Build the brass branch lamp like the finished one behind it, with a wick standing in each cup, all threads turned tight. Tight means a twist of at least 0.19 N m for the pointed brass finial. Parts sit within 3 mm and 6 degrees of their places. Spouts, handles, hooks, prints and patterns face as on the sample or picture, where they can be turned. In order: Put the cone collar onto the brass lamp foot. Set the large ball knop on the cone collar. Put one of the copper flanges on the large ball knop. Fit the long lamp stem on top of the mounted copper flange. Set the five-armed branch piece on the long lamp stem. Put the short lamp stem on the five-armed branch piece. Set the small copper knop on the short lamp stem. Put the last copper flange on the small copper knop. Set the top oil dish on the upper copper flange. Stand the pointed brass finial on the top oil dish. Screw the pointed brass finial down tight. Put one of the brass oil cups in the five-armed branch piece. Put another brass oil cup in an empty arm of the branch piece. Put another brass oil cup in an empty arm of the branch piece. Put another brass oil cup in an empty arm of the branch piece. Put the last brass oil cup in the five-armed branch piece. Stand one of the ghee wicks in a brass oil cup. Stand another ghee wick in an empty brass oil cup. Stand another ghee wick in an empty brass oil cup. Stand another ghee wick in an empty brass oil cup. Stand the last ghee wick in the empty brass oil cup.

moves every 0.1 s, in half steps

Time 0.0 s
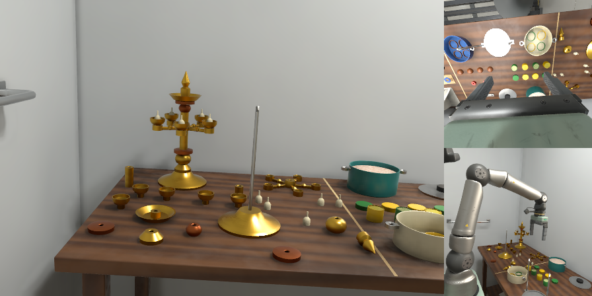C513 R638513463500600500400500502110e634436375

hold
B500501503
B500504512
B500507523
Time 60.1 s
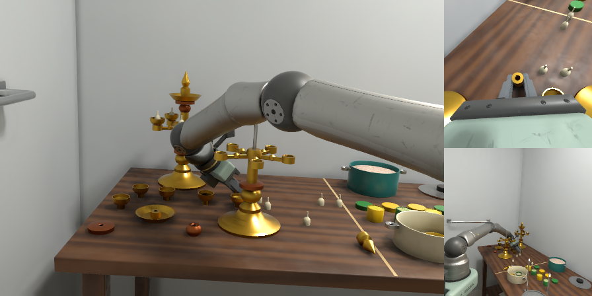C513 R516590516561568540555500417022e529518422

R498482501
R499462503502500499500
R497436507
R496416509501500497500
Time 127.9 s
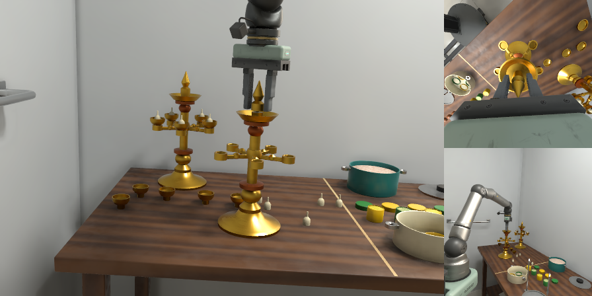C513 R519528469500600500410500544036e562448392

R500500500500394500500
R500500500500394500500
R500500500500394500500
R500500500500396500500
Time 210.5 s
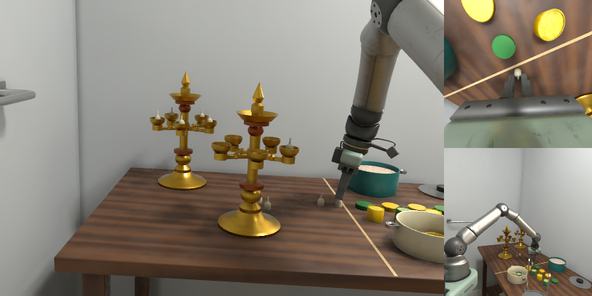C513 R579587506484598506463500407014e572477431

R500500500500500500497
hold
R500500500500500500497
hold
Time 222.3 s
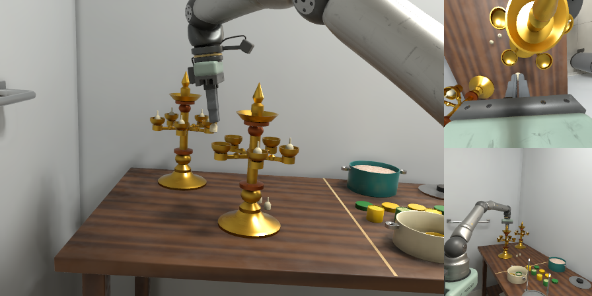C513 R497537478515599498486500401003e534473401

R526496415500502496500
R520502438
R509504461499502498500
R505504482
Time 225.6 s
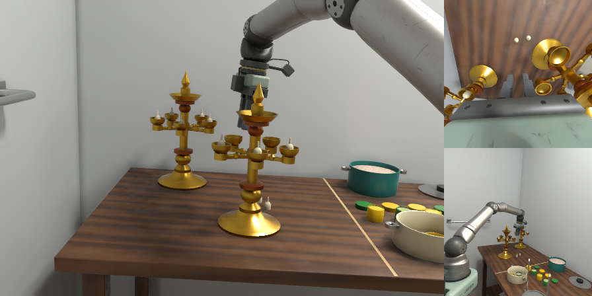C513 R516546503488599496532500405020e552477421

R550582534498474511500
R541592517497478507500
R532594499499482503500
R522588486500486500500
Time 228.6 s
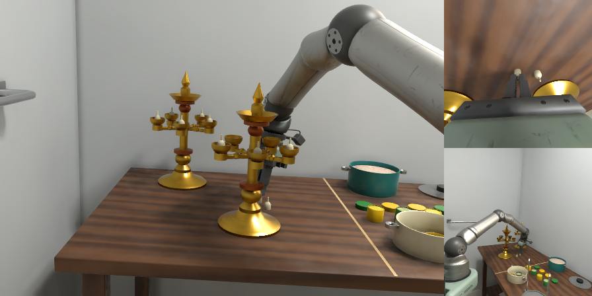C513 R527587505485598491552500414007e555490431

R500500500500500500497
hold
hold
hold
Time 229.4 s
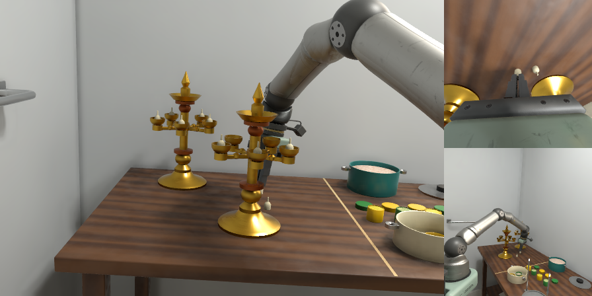C513 R528579506485598491553500415003e556486430

R506398506498496501500
R503396498e506464480
R500396486500498500500
R497398473500496500500
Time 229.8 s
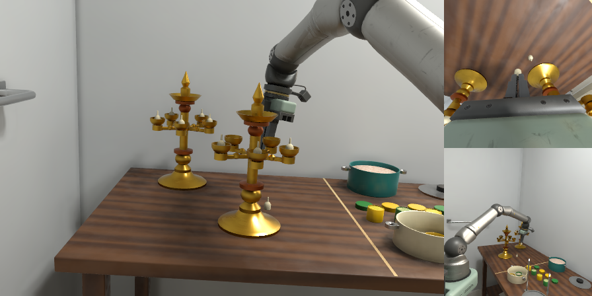C513 R528555505484598490554500416003e559477425

R502404458
R501416445499498498500
R501442431
R502468425
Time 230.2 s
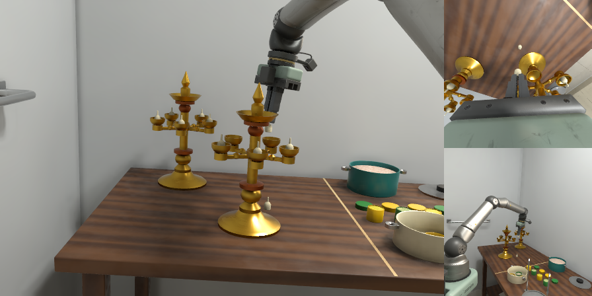C513 R529538494485598490556500417003e561463414

R505490437
R505504459
R502508480
hold
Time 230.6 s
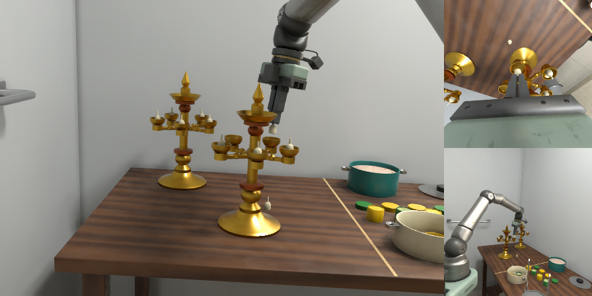C513 R530537484485598490556500417003e563456406

hold
hold
hold
R499504503
R499512503
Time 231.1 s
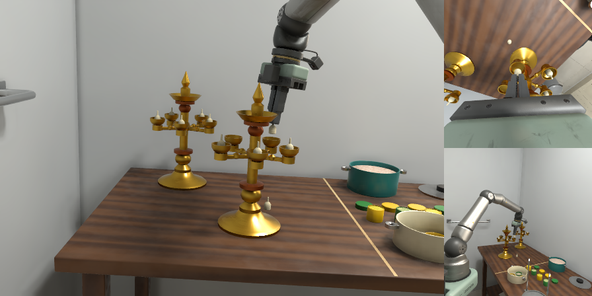C513 R529537484485598490556500417003e563456406

R500520500
R500522500
R500518500
R500514500
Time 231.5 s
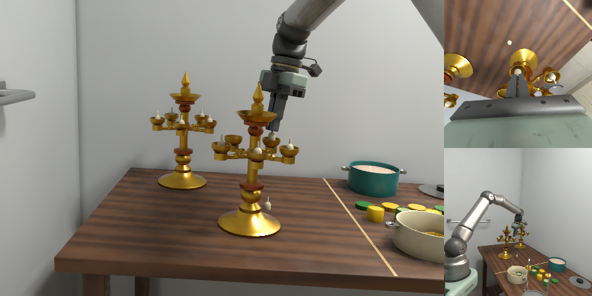C513 R529542484485598490556500417003e562457407

R500508500
R500506500502500499513
hold
R500500500
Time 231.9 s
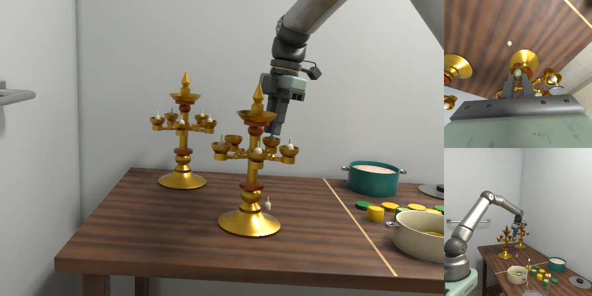C513 R529543484486599490556500417016e562457407

hold
hold
hold
R503482505498498501500e497500499
R507466512498496504500
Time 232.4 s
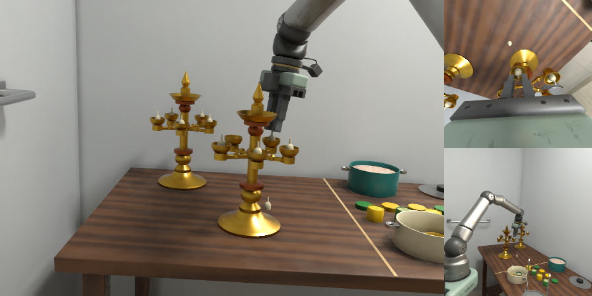C513 R530541484486598490556500417016e562457407

R515466524495490508500
R522478535491484513504
R523504544488480515500
R519530545485478517500
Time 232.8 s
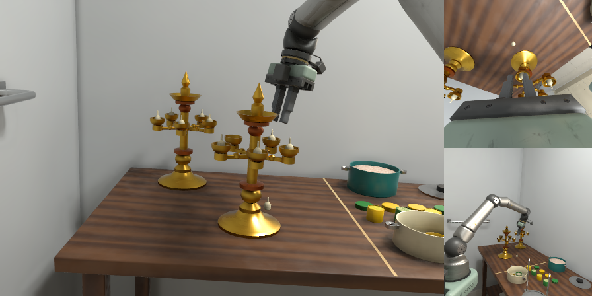C513 R534538493478596480567500426020e566462416

R508562535485478517500
R501586521485480514500
R489598502487482513500
R485602491487484513500
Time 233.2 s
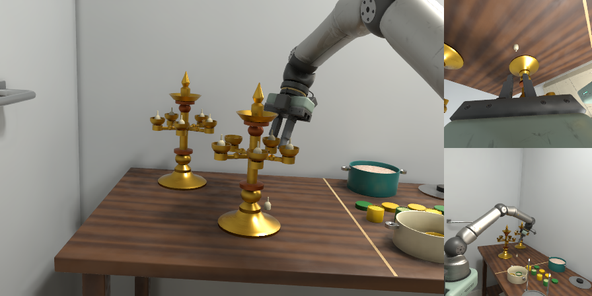C513 R534554496473590467576500435020e568478430

R486596485489486509500e490554530
R490586488493490504500
R493564493497494502500
R496542498
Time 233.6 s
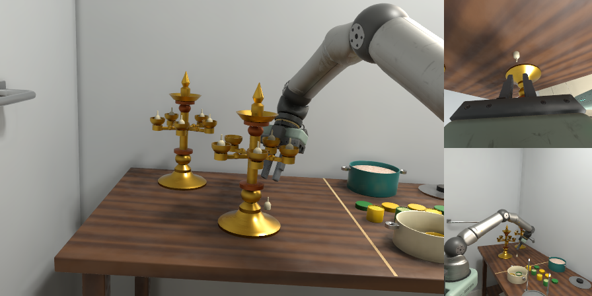C513 R532573494471587459581500442020e566488436

R500520500
R500506500
hold
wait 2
R500506500
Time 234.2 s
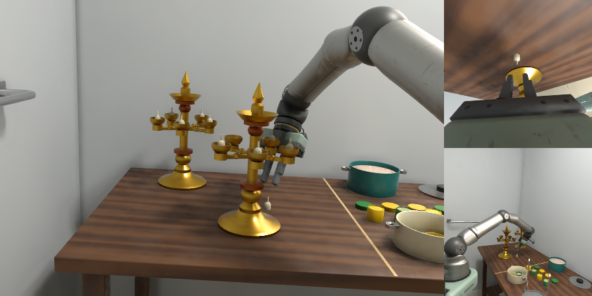C513 R531576494471587459581500442020e566489436

R500512500
R500522500
R500528500
R500530500
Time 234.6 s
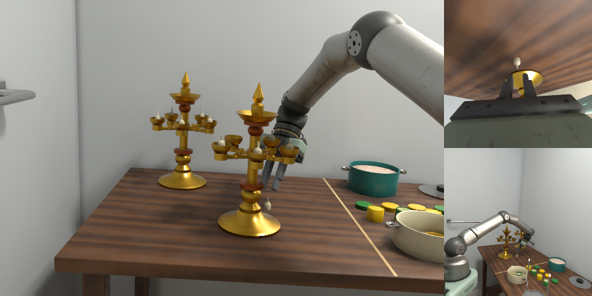C513 R531580494471587459581500442020e566491437

R500530500
R499524498
R500516500
R500510500
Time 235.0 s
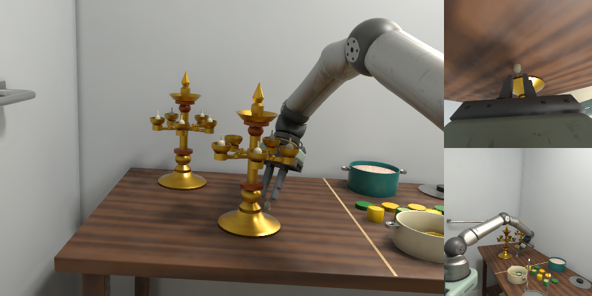C513 R531585493471587459581500442020e566494438

R500506500
hold
hold
R500500500498500501497
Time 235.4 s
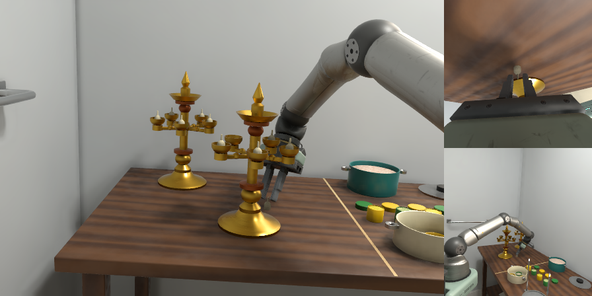C513 R531586493471587459581500442020e566494438

hold
R500500500500500500497
hold
R500500500500500500497
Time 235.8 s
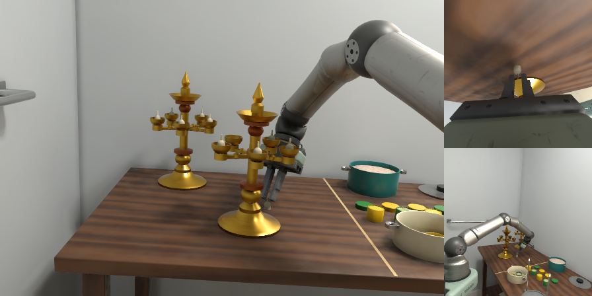C513 R531586493471587459581500442011e566495439

hold
R500500500500500500497
hold
R498500501500500500497
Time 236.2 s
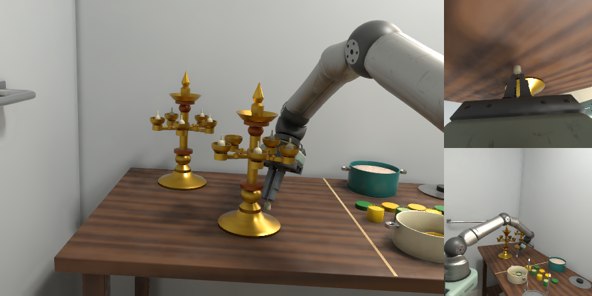C513 R531586493471586459581500442003e566495439

hold
R500500500
hold
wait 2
R498480501
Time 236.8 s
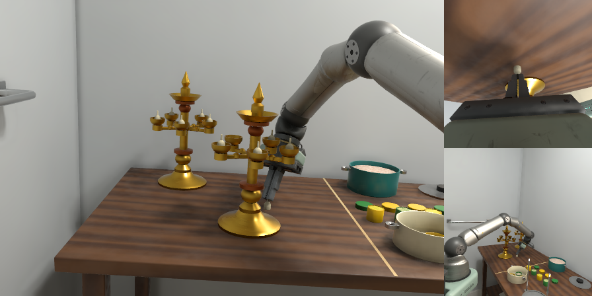C513 R531586493471586459581500442003e566495439

R498458504
R492432510502500499500
R485412514502498499500
R480400513502496499500e490478485
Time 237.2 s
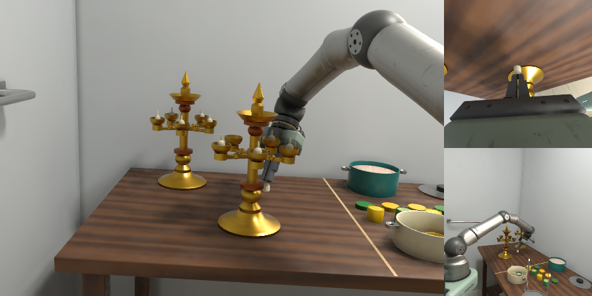C513 R529572495472587460582500442003e566490437

R476398511503496498500
R472396504505496497500
R468398494505494497500
R460406482503490498500
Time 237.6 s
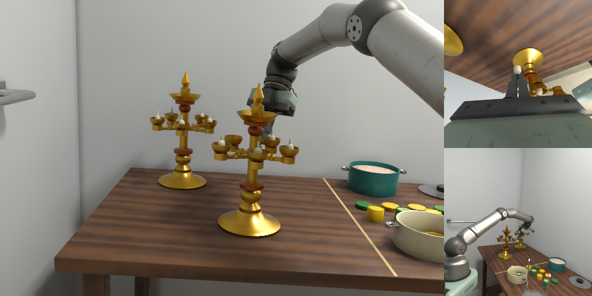C513 R523549496475589462584500445003e564484433

R454418468500488500500
R447442453497486502500
R441468445492486503500
R449492454492490503500
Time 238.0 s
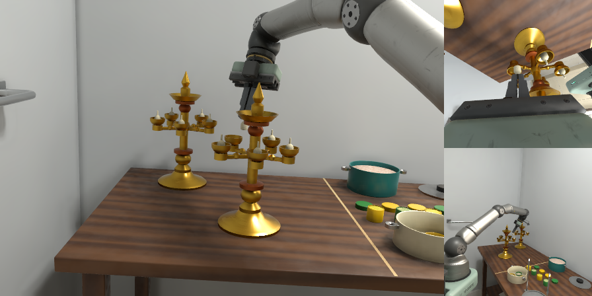C513 R512535487478588458589500454003e559480428

R467504471495494503500
R484504486
R493502497498498501500
hold
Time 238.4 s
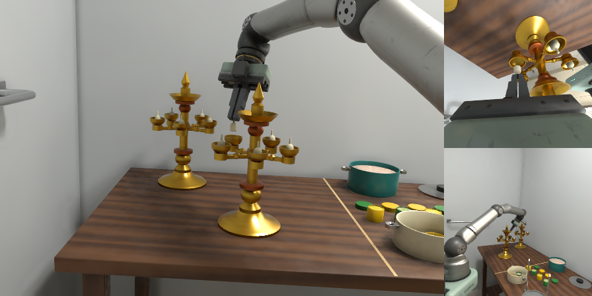C513 R507536483478587455590500457003e557480427

hold
hold
R503506501
R503512501
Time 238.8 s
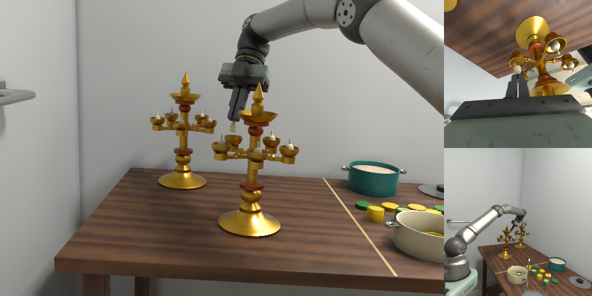C513 R507536483478587455590500457003e557480427

R503518501
R500524500
R500522500
R500514500
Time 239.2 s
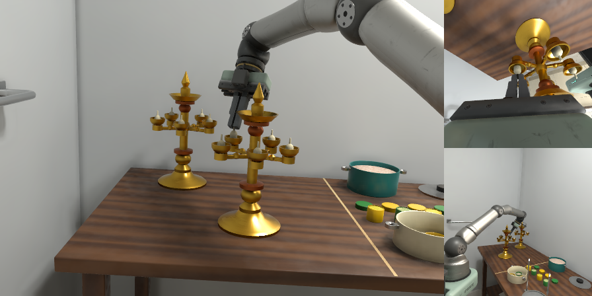C513 R508541483478586455590500457003e557481428

R500508500
R500506500500500500513
R500502500
hold
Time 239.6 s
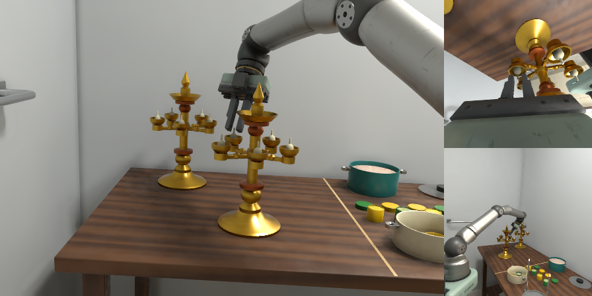C513 R508542483478586455590500457016e557481428

hold
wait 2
R503488505502500499500
R509474511503500498500e498500497
R524468520510502496500
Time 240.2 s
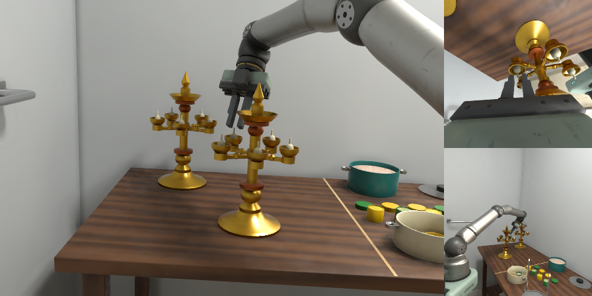C513 R509539484479587456590500457016e557481427

R536470527515500493500
R550480534520500490500
R557492537525500487524
R560496535526500488500
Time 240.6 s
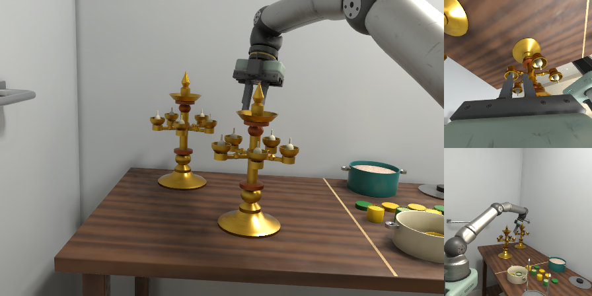C513 R519535491485594469590500457036e559476425

R554494532521500492500
R542494525512500493500
R527496516507500496500
R513496509
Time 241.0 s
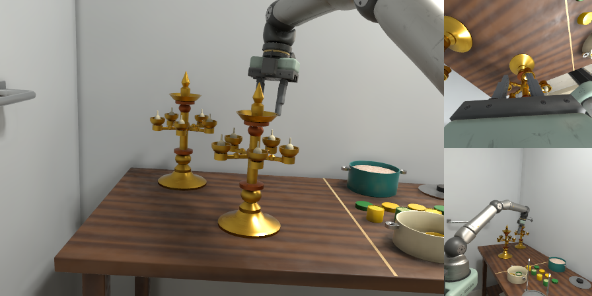C513 R528534497490597480590500457040e562472423

R505498504
hold
hold
hold
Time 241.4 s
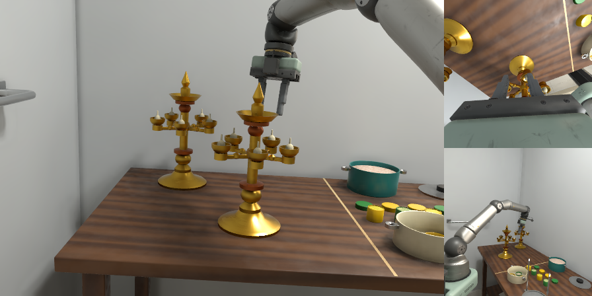C513 R529534497490598480590500457040e562472423

hold
hold
hold
hold
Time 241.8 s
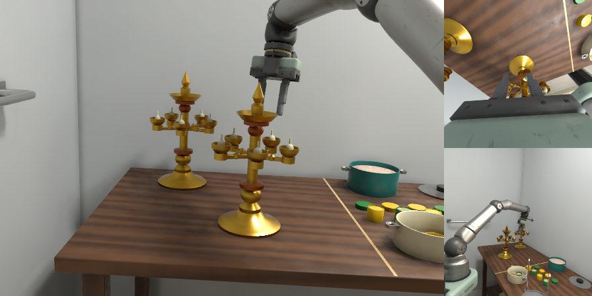C513 R529534497490598480590500457040e562472423

hold
hold
hold
hold
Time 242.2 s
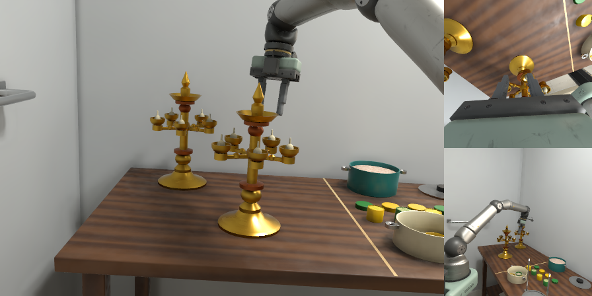C513 R529534497490598480590500457040e562472423

done
